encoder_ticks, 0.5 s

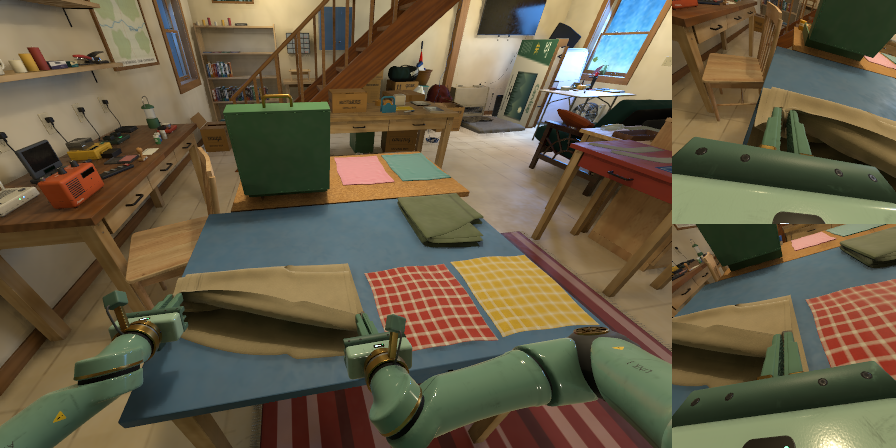R joints 46 46 -85 128 5 -110 131, 472 -198 853, 93 -16 -34, -17 -99 -1, 4. L joints 52 39 -64 94 1 -45 85, 664 181 857, 92 -18 -34, -19 -98 1, 10. Torso joints 278. Base. Head -20 34. Camera 174 -30 1331, 77 -28 -57, -34 -94 0
2571,2573,1078,3510,2110,791,3536,4,2635,2487,1318,3116,2055,1532,3019,10,278,0,0,2048,1820,2440

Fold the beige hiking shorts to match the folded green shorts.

2594,2579,1090,3504,2110,808,3518,0,2637,2474,1329,3098,2030,1540,3023,5,278,0,0,2048,1820,2440
